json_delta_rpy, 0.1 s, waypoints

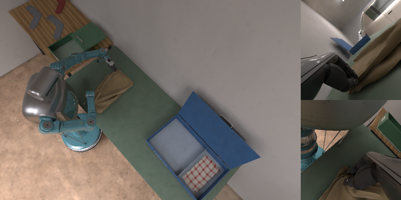R 239 131 35, 16 -20 -97, -62 74 -25, 0, tips 15 38 125, 21 51 126, 8 50 125. L 448 481 34, 39 -38 -84, -60 58 -55, 0, tips 15 -36 124, 22 -48 125, 5 -46 124. Base. Camera 714 -652 1827, 5 40 -91, 100 -2 4

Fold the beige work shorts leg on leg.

{"right": {"position": {"x": -0.1, "y": -0.7, "z": 0.1}, "thumb": {"thumb_x": 3.7, "thumb_y": 31.3, "thumb_z": -14.5}, "index": {"index_x": -2.0, "index_y": -20.2, "index_z": -9.9}, "middle": {"middle_x": -2.7, "middle_y": -10.0, "middle_z": -6.0}}, "left": {"position": {"x": -0.6, "y": 1.0, "z": 1.9}, "thumb": {"thumb_x": 3.5, "thumb_y": -28.8, "thumb_z": -13.0}, "index": {"index_x": -3.3, "index_y": 19.1, "index_z": -10.1}, "middle": {"middle_x": 0.5, "middle_y": 7.7, "middle_z": -5.0}}}
